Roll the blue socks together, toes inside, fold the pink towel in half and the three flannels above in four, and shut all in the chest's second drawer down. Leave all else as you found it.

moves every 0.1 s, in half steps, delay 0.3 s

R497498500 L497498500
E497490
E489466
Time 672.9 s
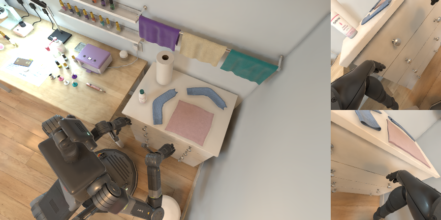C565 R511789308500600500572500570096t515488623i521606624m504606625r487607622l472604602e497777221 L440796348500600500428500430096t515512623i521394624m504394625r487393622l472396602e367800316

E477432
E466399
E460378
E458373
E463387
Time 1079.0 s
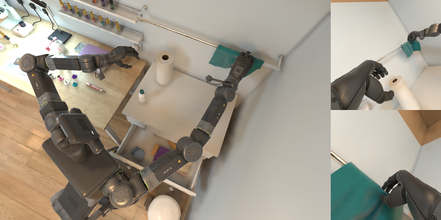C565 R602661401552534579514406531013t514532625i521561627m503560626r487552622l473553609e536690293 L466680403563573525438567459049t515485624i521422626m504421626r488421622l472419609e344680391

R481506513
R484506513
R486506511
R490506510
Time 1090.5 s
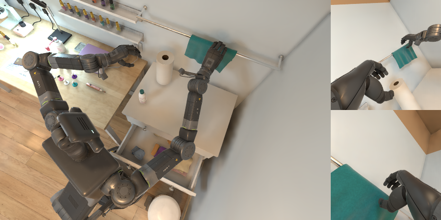C565 R569660409548535581515406532037t516523624i521574625m504575625r487575621l473577610e531707297 L470677403565571528441570459047t515484624i521422626m504422626r488422622l472420609e347678393

R525498479502486504500i500501500 L570458503510486488500
R524498483502486504500 L573462502510486488500e588472515
R523498485503484505500 L572466504510486488500e591474509
R521500486503484505500 L573470505511486486500e591476505
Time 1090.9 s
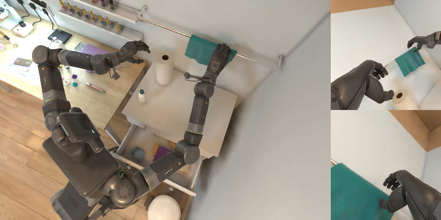C565 R573660407540535585514406532039t515520624i522574625m504574625r487575621l473577610e536704292 L483669405567564537450576458047t515484624i521422626m504422626r488422622l472420609e361673398

R524504486502486507500 L575472506510486488500e593486503
R523506490501486506500 L575476506510486488500e592492500
R524508489502486504500 L575482506510486488500e593496496
R523508490502488504500 L575484506510486488500e593496490
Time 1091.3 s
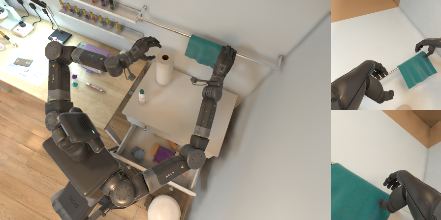C565 R577661405530534589514406531040t515519624i521574625m504574625r487575621l473577610e540698285 L497663407568556547460582459047t515484624i521422626m504422626r488422622l472420609e378668400

R519504489502490504500 L580486506510488490500e594498486
R511502496500492503500 L581488504510488490500e596500480
R507502495 L582490507511486493500
R501500498500498500500 L581490509509486492500
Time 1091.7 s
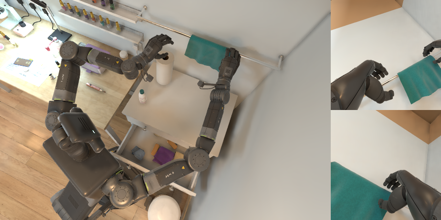C565 R582662403521534592514406531040t515519624i521574625m504574625r487575621l473577610e542688281 L512659409567548557471587461047t515484624i521422626m504422626r488422622l472420609e396666399

L578492514509486492500
L572494519510486490500e585512466
L565498527511488493500e573512464
L552504532507490495500e561516469
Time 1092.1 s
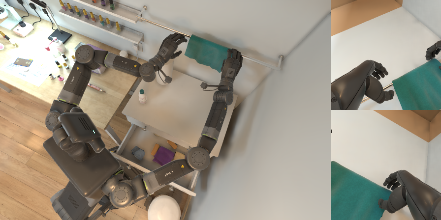C565 R584663403518534592514406532040t515519624i521574625m504574625r487575621l473577610e542684281 L529657411564541565478591465047t515484624i521422626m504422626r488422622l472420609e414666395

L540512533504494498500e550520476
L527512530503496497500
L517510524
L506506512501498498500
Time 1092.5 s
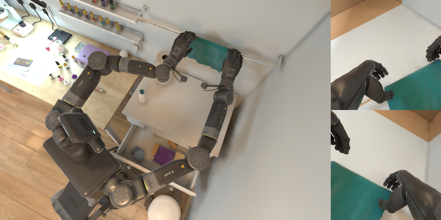C565 R584663403518534592514406532040t515519624i521574625m504574625r487575621l473577610e542683281 L541658417559535572484593468047t515484624i521422626m504422626r488422622l472420609e429668388

hold
hold
hold
hold
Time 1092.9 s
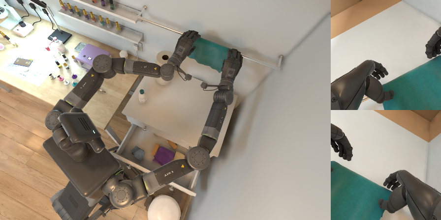C565 R584663403518534592514406532040t515519624i521574625m504574625r487575621l473577610e542684281 L545660421559533574485594469047t515484624i521422626m504422626r488422622l472420609e433671386

hold
R493498502 L495498503
R490496502
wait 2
R497498497
hold
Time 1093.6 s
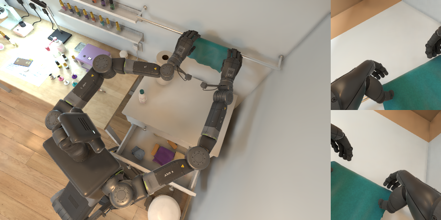C565 R584663403518534592514406532040t515519624i521574625m504574625r487575621l473577610e542684282 L545660421558533574485594469047t515484624i521422626m504422626r488422622l472420609e433671386

hold
R497500500
hold
R496502502
R496500502
R496500502
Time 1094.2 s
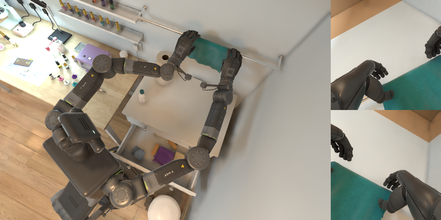C565 R584663403518534592514406532040t515519624i521574625m504574625r487575621l473577610e542684282 L545660421558533574485594469047t515484624i521422626m504422626r488422622l472420609e433671386

R497500500
R497502500
R497502500
R497502500
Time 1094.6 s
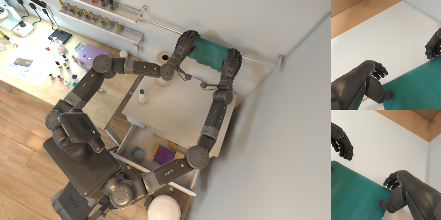C565 R584664404518534592514406532040t515519624i521574625m504574625r487575621l473577610e541684282 L545660421558533574485594469047t515484624i521422626m504422626r488422622l472420609e433671386

R497500500
R497500500
R496500502
R496500502
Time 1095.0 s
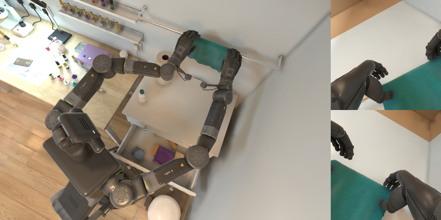C565 R584664404518534592514406532040t515519624i521574625m504574625r487575621l473577610e541684283 L545660421558533574485594469047t515484624i521422626m504422626r488422622l472420609e433671386

R496502502
hold
R497500500
R497500500
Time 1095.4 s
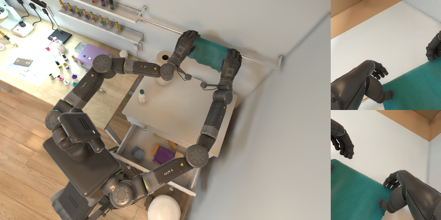C565 R584665405518534592514406532040t515519624i521574625m504574625r487575621l473577610e541684283 L545660421558533574485594469047t515484624i521422626m504422626r488422622l472420609e433671386

hold
hold
L497498500
R497498500
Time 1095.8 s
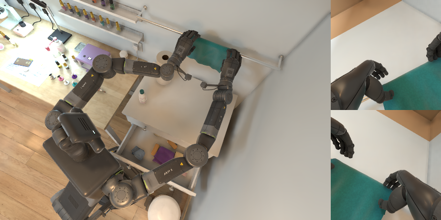C565 R584665405518534592514406532040t515519624i521574625m504574625r487575621l473577610e540684284 L545660421558533574485594469047t515484624i521422626m504422626r488422622l472420609e433671386

R497498503
R497496503m500500501
R496496505
R499498504
R499498504
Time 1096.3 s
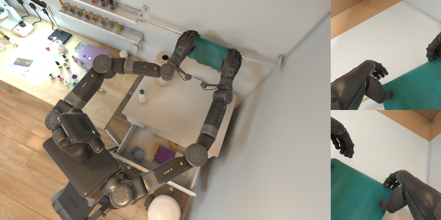C565 R585665405518534592514406531040t515519624i521574625m504575625r487575621l473577610e540684284 L545660421559533574485594469047t515484624i521422626m504422626r488422622l472420609e433672386

R499500504m500499500
R498500506
R498502506
R499502507
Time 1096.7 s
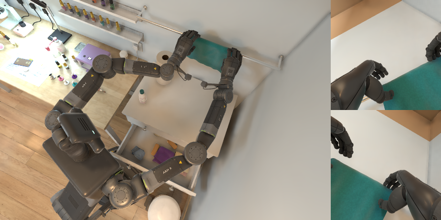C565 R585665406518534592514406531040t515519624i521574625m504575626r488575621l473577610e539683286 L545659421559533574485594469047t515484624i521422626m504422626r488422622l472420609e433672386

R499504507r500500501
R499504507
R498506506
R498506506m500496499r500498500
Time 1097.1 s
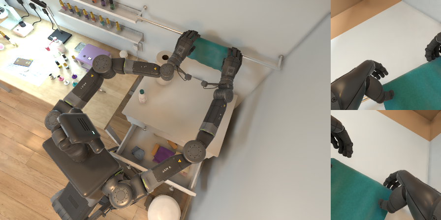C565 R585665407518533592514406531041t515519624i521574625m504576625r487575621l473577610e538683287 L545659421559533574485594469047t515484624i521422626m504422626r488422622l472420609e433672386

Rr500497499
R497506503m500497499r500495499l500499500
Rt500505500i500498500r500493499l500495500
R496506502499500502500t500508499i500496499m500496499r500498499
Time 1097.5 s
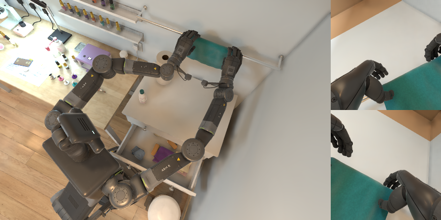C565 R586665408519533593514406531042t515519624i521575625m504577626r487577622l473577610e537683289 L545660421558533574485594469047t515484624i521422626m504422626r488422622l472420609e433672386

Rt500508499
Rt500504500i500496500l500498500
R497506500t500499500i500497500r500499500
Rt500497501m500496500l500498500
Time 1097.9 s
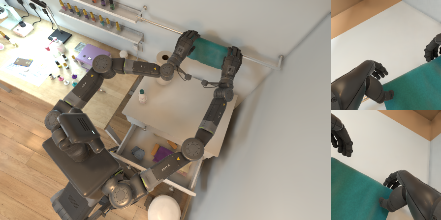C565 R586665408518533593514406531036t515525623i521574625m504577625r487577622l473573610e537682290 L545660421558533574485594469047t515484624i521422626m504422626r488422622l472420609e433672386

hold
Rt500497501i500498500r500499500
Rt500498500
L497498500
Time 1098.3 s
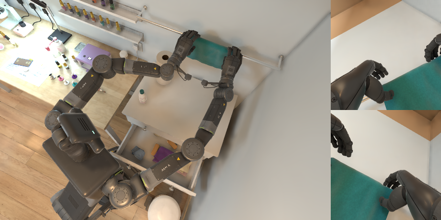C565 R586665408518533593514406531036t515525624i521574625m504577626r487578622l473571610e537683290 L545659421558533574485594469047t515484624i521422626m504422626r488422622l472420609e433672386

Rt500499500
Rt500499500
Ri500498500
hold
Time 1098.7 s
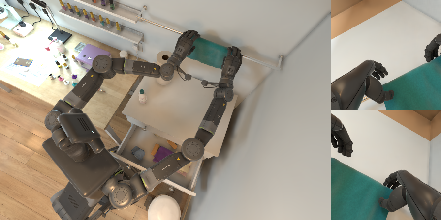C565 R586665408518533593514406531038t515523624i521574625m504577626r487578622l473570610e537683290 L545659421558533574485594469047t515484624i521422626m504422626r488422622l472420609e433672386

hold
Rr501500500
hold
hold
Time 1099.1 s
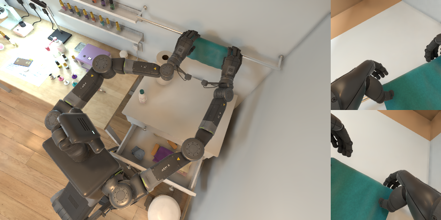C565 R586665408518533593514406531039t515522624i521575625m504577626r487578622l473570610e537683290 L545659421558533574485594469047t515484624i521422626m504422626r488422622l472420609e433672386

Rt500499500
hold
hold
R499502504i500498500 L503502513
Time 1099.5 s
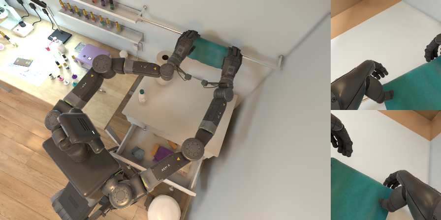C565 R586665408518533593514406531039t515522624i521575626m504577626r488578622l473570610e537683290 L545659421558533574485594469047t515484624i521422626m504422626r488422622l472420609e433672386

R499496507499498502500t500498500i500499500m500497499l500503500 L507506523
R499490507t500496501i500501500m500499500l500507500 L510510532
R498486506t500496501i500502500m500501500r499499500l500509500 L510510529498500499500
R496486502t500497500i500502500 L505504517
R494488498500500500500
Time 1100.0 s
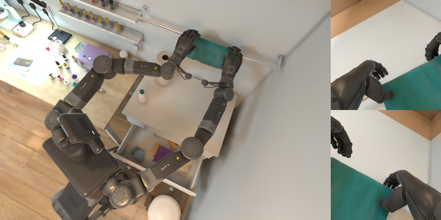C565 R586665409518533593514406531040t515521624i521575626m504577626r488578622l472571610e536682291 L545660423558533574485594469047t515484624i521422626m504422626r488422622l472420609e434672386

hold
hold
hold
hold
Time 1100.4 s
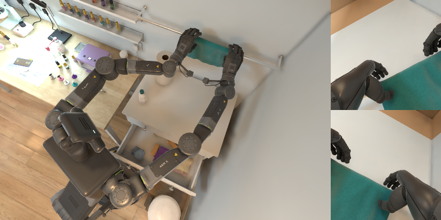C565 R586663410517534593515406531045t515517625i521577626m504577626r487578622l472580610e534680293 L547662427558534574486594468047t515484624i521422626m504422626r488422622l472420609e436674385

hold
R495500496
hold
R495500496
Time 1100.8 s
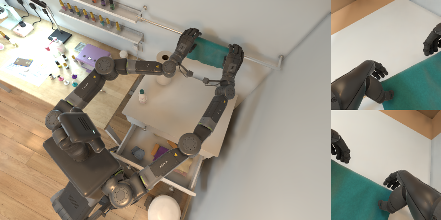C565 R586663410517534593515406532046t515516624i521577626m504577626r487578622l472580610e534680293 L547662427559534574486594468047t515484624i521422626m504422626r488422622l472420609e435674385

hold
hold
hold
hold
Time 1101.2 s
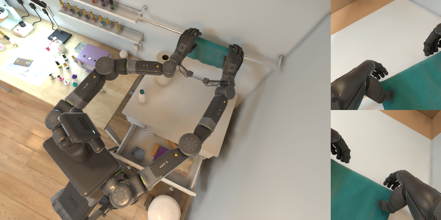C565 R586663410517534593515406532046t515516624i521577626m504577626r487578622l472580610e534680293 L547662427559534574486594468047t515484624i521422626m504422626r488422622l472420609e436674385

hold
hold
hold
hold
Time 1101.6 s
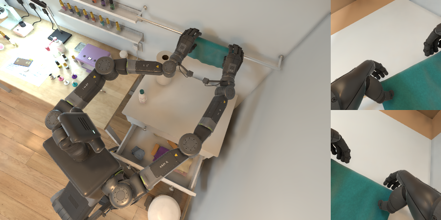C565 R586663410517534593515406532046t515516624i521577626m504577626r487578622l472580610e534680293 L547662427559534574486594468047t515484624i521422626m504422626r488422622l472420609e436674385

R494492495t500504500i500496500m500497500r500497500l500499500 Lt500497500i500503500m500503500r500503500l500504500
R494488495501500498500i500498500m500499500r500493500l500493500 Lt500495500i500506500m500506500r500505500l500506500
R494488495t501508499i500496499m500497499 Li500506500r500505500l500506500
Rt500504500i500495500m500495500l500499500 Lt500496500i500506500m500506500r500505500l500506500
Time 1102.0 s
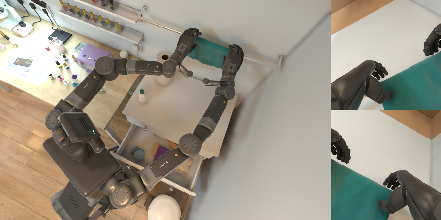C565 R586663410517534593515406532046t515516624i521577626m504577626r487578622l472580610e534680293 L547662427559534574486594468047t515484624i521422626m504422626r488422622l472420609e435674385

Rt500504500i500495500m500495500r500497500l500497500 Lt500496500r500505500
Rm500495500 Lt500496500
Rt500503500m500499500r500495500l500493500 Li500503499m500502499r500506500l500504500
Rt501508498i500496499m500498499l500494500 Lt500493499i500505499m500503499r500507500l500507500
